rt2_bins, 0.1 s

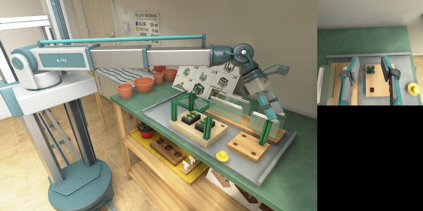R 916 523 1001, 67 0 -75, 0 -100 0, 45. Base. Camera 1058 -111 1343, -67 56 -49, 66 75 -4

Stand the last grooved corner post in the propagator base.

0 128 128 121 128 128 128 136 128 128 128
